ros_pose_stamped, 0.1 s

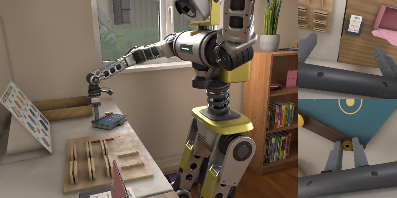R 452 -421 49, 0 1 -100, 0 100 1, 20. L 391 266 527, 0 0 -100, 0 100 0, 110. Base. Camera 494 909 504, -24 -93 -27, -97 26 -4
right_pose: {position: {x: 0.4520, y: -0.4212, z: 0.0491}, orientation: {x: 0.002, y: 1.000, z: 0.003, w: 0.002}}
right_gripper: {position: 0.0204}
left_pose: {position: {x: 0.3911, y: 0.2657, z: 0.5266}, orientation: {x: 0.000, y: -1.000, z: 0.000, w: 0.000}}
left_gripper: {position: 0.1100}
base: {forward: 0.0000, left: 0.0000, turn_left: 0.000}

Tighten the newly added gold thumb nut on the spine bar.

right_pose: {position: {x: 0.4522, y: -0.4212, z: 0.0492}, orientation: {x: 0.004, y: 1.000, z: 0.003, w: 0.002}}
right_gripper: {position: 0.0005}
